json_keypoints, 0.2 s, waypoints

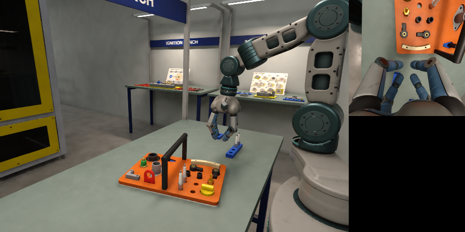R 412 -181 135, 9 3 -100, 87 -48 6, 32, tips 0 -25 157, 26 0 158, 0 25 157, -26 0 158. Base. Camera 131 551 413, 55 -80 -26, -82 -57 1
{"arm": {"points": [401.1, -185.0, 254.6, 389.1, -169.1, 133.5, 434.1, -193.9, 136.8], "thumb": [0.0, -25.2, 157.3], "index": [25.5, 0.0, 157.8], "middle": [0.0, 25.3, 157.1], "ring": [-25.6, 0.0, 157.6]}, "base": [0.0, 0.0, 0.000]}

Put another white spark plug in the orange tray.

{"arm": {"points": [402.9, -240.3, 259.8, 387.8, -225.9, 138.8, 433.2, -250.8, 141.3], "thumb": [0.0, -25.5, 157.1], "index": [25.4, 0.0, 157.8], "ring": [-26.1, 0.0, 156.9]}}
